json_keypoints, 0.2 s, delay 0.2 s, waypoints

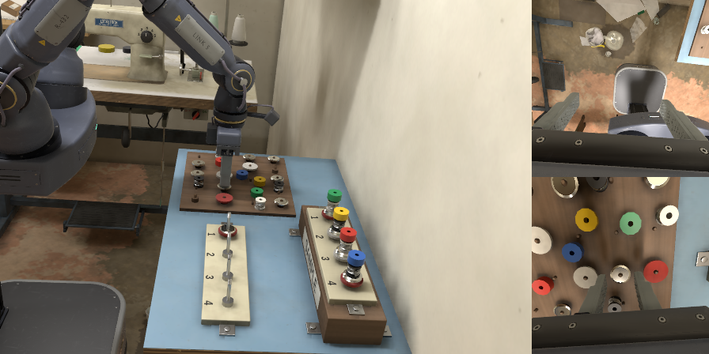R 494 -202 896, 0 -1 -100, -3 -100 1, 37. L 355 206 1124, 0 0 -100, 0 -100 0, 110. Base. Camera 430 -1270 1451, 13 88 -46, 99 -9 11
{"right": {"points": [493.8, -201.8, 1015.7, 494.4, -174.1, 895.6, 492.9, -230.8, 895.9]}, "left": {"points": [355.6, 206.3, 1243.7, 355.3, 141.3, 1123.7, 355.3, 271.3, 1123.8]}, "base": [0.0, 0.0, 0.000]}

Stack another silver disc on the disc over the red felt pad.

{"right": {"points": [493.8, -203.4, 1004.7, 494.2, -175.0, 884.7, 493.1, -231.7, 884.7]}, "left": {"points": [355.6, 206.0, 1243.7, 355.4, 141.2, 1123.6, 355.4, 271.2, 1123.8]}, "base": [-0.2, 0.4, 0.000]}
